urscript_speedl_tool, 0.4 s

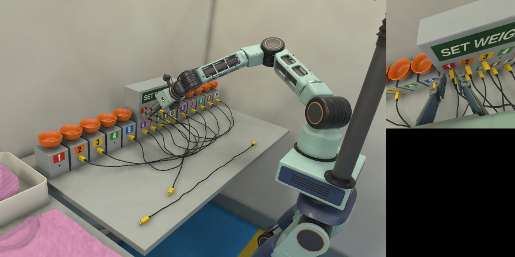R -129 555 1290, -57 71 40, 58 1 81, 28. Camera 1518, 5 42 90, 99 -11 0

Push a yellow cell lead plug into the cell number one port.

speedl(in_tool([-0.097, -0.069, -0.116, 0.27, 0.01, -0.27]), a=5)
rq_move(203)
